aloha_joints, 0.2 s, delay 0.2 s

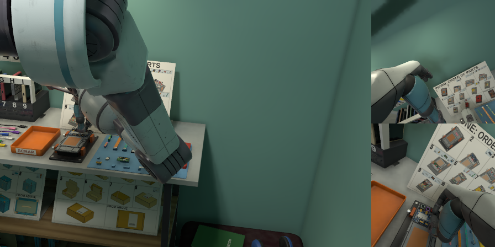R joints 41 18 -45 96 10 -87 54, 675 -30 37, -13 3 -99, 98 -17 -13, 0, tips 24 44 134, 27 72 136, 9 54 93. L joints 88 23 -55 101 47 -105 58, 726 -4 507, -1 0 -100, -100 0 1, 119, tips 22 14 152, 30 -130 154, 6 -130 154. Torso joints 552. Camera -634 -375 707, 91 -1 -42, 2 -100 7
[1.542, 0.400, -0.966, 1.762, 0.824, -1.831, 1.012, 1.00, 0.022, 0.014, 0.152, 0.030, -0.130, 0.154, 0.006, -0.130, 0.154, 0.709, 0.318, -0.787, 1.672, 0.175, -1.515, 0.944, 0.00, 0.024, 0.044, 0.134, 0.027, 0.072, 0.136, 0.009, 0.054, 0.093, 0.552]

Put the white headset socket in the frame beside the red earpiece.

[1.543, 0.400, -0.965, 1.760, 0.824, -1.830, 1.011, 1.00, 0.022, 0.014, 0.152, 0.030, -0.130, 0.154, 0.006, -0.130, 0.154, 0.682, 0.349, -0.808, 1.749, 0.071, -1.481, 0.984, 0.00, 0.024, 0.044, 0.134, 0.027, 0.074, 0.137, 0.009, 0.054, 0.093, 0.552]
